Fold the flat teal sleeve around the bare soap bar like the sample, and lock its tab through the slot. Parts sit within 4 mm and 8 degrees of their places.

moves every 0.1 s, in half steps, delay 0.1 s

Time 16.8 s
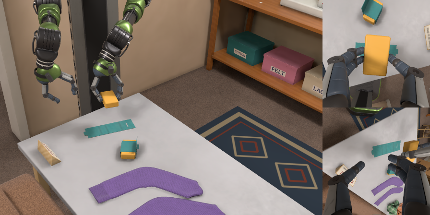C535 R416703553539591516584458533053t500464645i512534646m488534646e390643633 L456712564514592463407500463048t500533645i512468646m488468646e481645674

hold
R502502499 L502502499
R502512499e498512501 L502512499e500510500
R501528497e498528501 L501528497e500526500
R502548499e500544500 L502548499e500544500
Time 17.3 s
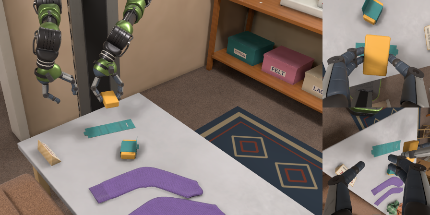C535 R416704553539591516584458533053t500464645i512534646m488534646e390644633 L456712564514592463407500463048t500533645i512468646m488468646e481645674

R504564498e500554500 L502564499e499552498
R504570498e500556500 L502570499e499556498
R504566498e500558500 L502566499e499556498
R502562499e498558501 L502560499e500558500
R502558499e498558501 L502556499e501558502
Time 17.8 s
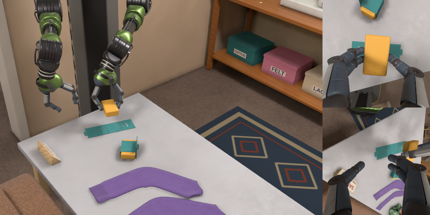C535 R416716553539591516584458533053t500464645i512534646m488534646e390655633 L456724564514592463407500463048t500533645i512468646m488468646e481657674

R502558499e498558501 L502558499e500558500
R502556499e498558501 L504556498e500558500
R502548499e498558501 L504548498e499558503
R502532499e498546501 L504532498e500546504
hold
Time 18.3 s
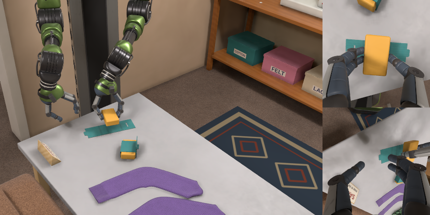C535 R416727553539591516584458533053t500464645i512534646m488534646e390667633 L456735564514592463407500463048t500533645i512468646m488468646e481668674

hold
hold
hold
L504506500
L508510498500498500500
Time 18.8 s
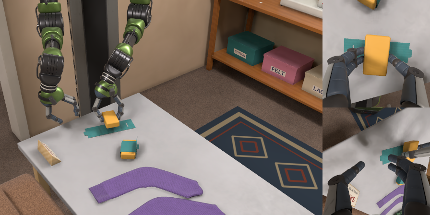C535 R416728553539591516584458533053t500464645i512534646m488534646e390668633 L456736564514592463407500463048t500533645i512468646m488468646e481670674

L514518497
L518524495500496500500
L518528495500496500500
L516530496
L510528497
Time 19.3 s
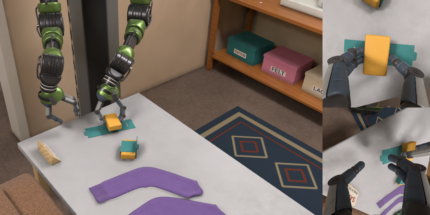C535 R416728553539591516584458533053t500464645i512534646m488534646e390668633 L458740564515592463408500461048t500533645i512468646m488468646e481670673

L506520499
L504512498
L502506499
L502504499
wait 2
L502506499t500491499i500508499m500509499
Lt500499500i500500501m500500501
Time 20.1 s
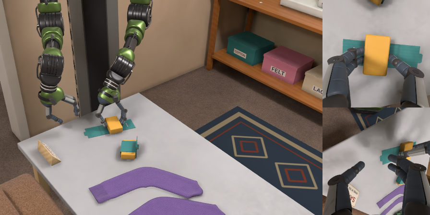C535 R416728553539591516584458533053t500464645i512534646m488534646e390668633 L459743563516592463408500461048t500533645i512468646m488468646e481669672

Lt500501500i500498500m500498500
L502504499t500502500i500497500m500497500
L504498500t500503500i500496500m500496500
L504490500t500506500i500494500m500493501
L504476500m500492501
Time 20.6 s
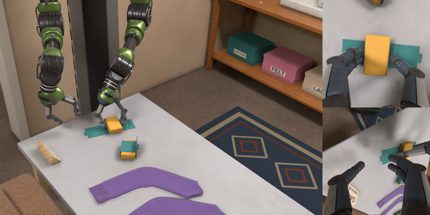C535 R416728553539591516584458533053t500464645i512534646m488534646e390668633 L459743563516592464408500461054t500536645i512465647m488466646e481669672

L502466499m500496500
L502460499
L502462499
L502474499
hold
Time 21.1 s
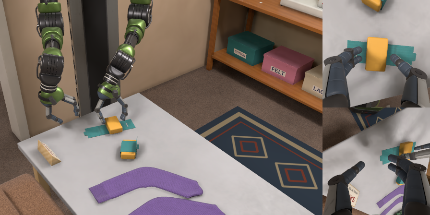C535 R416728553539591516584458533053t500464645i512534646m488534646e390668633 L459736563515592463408500461064t500541645i512460647m488460646e481670674

hold
hold
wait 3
L504502495
hold
hold
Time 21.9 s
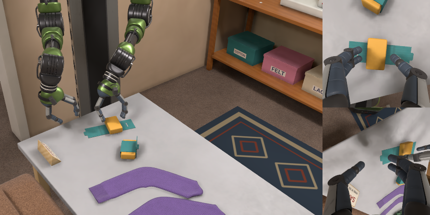C535 R416728553539591516584458533053t500464645i512534646m488534646e390668633 L459734563515592463408500461064t500541645i512460647m488460646e481670674

hold
hold
R506504499t500508500i500492500m500492500 L506496499502512499500t500495500i500505500m500505500
R511506499t500512500i500488500m500488500 L512490501505528497500
R517506498499500503500t500512500i500488500m500488500 L519484501508548494500t500495500m500505500
R520508496t500512500i500488500m500488500 L523484506511564492500t500495500i500505500m500505500
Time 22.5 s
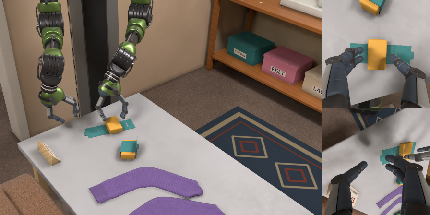C535 R417728553539591516584458533033t500475645i512525646m488525646e390668633 L461733563513592464404502472056t500537645i512464647m488464646e482669673

R525508496497498504500t500503500i500499500m500499500 L526488506510576490500t500495500i500505500m500505500
R525510496t500509497i500493498m500493498 L526492506511584487500t500495500i500505500m500505500
R525510496498498505500t500503500i500497500m500497500 L524496507510588485500t500496500i500505500m500505500
R525510496t500503501i500496501m500496501 L523496506509588484500t500496500i500506500m500505500
R526510498t500501502i500497501m500497501 L524498507508588485500t500496500i500506500m500505500
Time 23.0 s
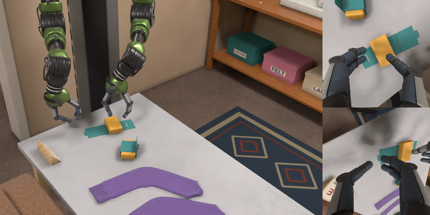C535 R421730552537592515585460535017t500483645i512517646m488517646e392667632 L465731565502594466404512527042t500530645i512471647m488471647e485666664

R528510497499500503500t500506498i500495499m500495499 L524500507505588484500t500496500i500506500m500505500
R528508497497500504500t500518492i500486495m500486495 L524500507502588483500t500496500i500506500m500505500
R527508495t500499500i500499500m500499500 L524502507500588482500t500496500i500506500m500505500
R525510496498500505500 L523502508497588481500t500496500i500506499m500505500
R525512496t500491504 L522502507495588482500t500496500i500506499m500505500
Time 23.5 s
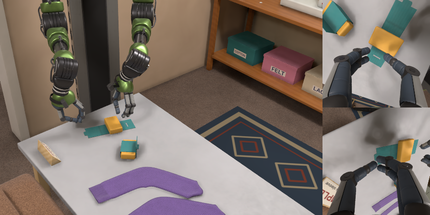C535 R426731552535593514586462535002t500491643i512510645m488510645e394667631 L469731566494595468434520572030t500525645i512479647m488477646e485663657

R525514496 L523504508495588482500t500496500i500505500m500505500
R523516497499498503500 L523504506492588484500t500496500i500504500m500505500
R521518498 L523506508491588487500t500496500i500504500m500505500
R520520499497498504500 L523508508487588489500t500496500i500505500m500505500
R515522499 L524508507485588490500t500496500m500505500
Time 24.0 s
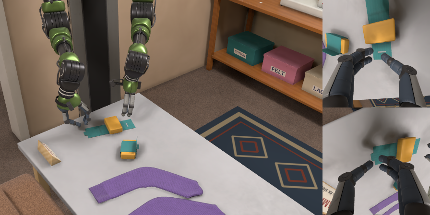C535 R430734551533593514586464536012t500485645i512514646m488514646e396665629 L473731568485594469489530595017t500519645i512486646m488484647e485660653

R512524498 L525510509485588490500t500496500i500504500m500505500
R510526497 L524510507484590491500t500496500i500502500
R508526498 L523514508483590493500t500496500
R506526499 L522516507482590496500t500499500i500501500
R504526498 L522522507481588499500t500494498i500506498m500506498
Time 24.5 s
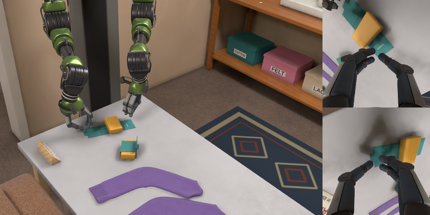C535 R432739551532594513587466536012t500485645i512514646m488514646e398665628 L477733570470591472551540576006t500513645i512490646m488490647e486662657

R504524498 L519528506484582500500t500499500i500501500m500502500
R502522499 L518532504485572501500t500494498i500505498m500505498
R502518499 L515538503488558502500t500501501i500497501m500497501
R502514499 L511542503490544503500
R502510499 L505534502494528501500
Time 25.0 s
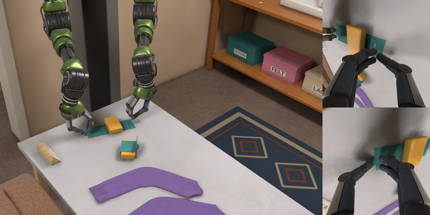C535 R432743551532594513587465536012t500485645i512514646m488514646e398664627 L480738571459589480578546542000t500509644i512493646m488493646e487663659

hold
hold
hold
hold
L501508497503500496500
R504502500t500499500 L498514496503500494500
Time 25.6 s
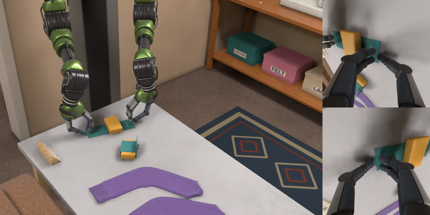C535 R432743551532594513587466536012t500485645i512514646m488514646e398664627 L480742571457588482582547534004t500511645i512490646m488490647e487663659

R507502501t500498501 L494516494
R510504502 L492512493
R515504503 L490508494
R516504505 L490504494
R514500504 L493500495
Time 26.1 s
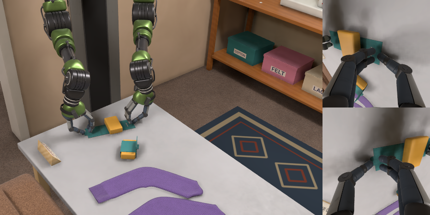C535 R433743551532594513587466536013t500484646i512514646m488514646e399664627 L478743570460590483583544535004t500511645i512490646m488490647e486662656

R511494503502500499500 L495494496499500503500
R507488501503500494500 L496488497498500505500
R505478502506500490500t500503499 L498482496496500509500t500498500
R507468501506500486500 L499474498493500517500t500496500
R510460502507500483500t500506498 L498470496489500526500t500495499
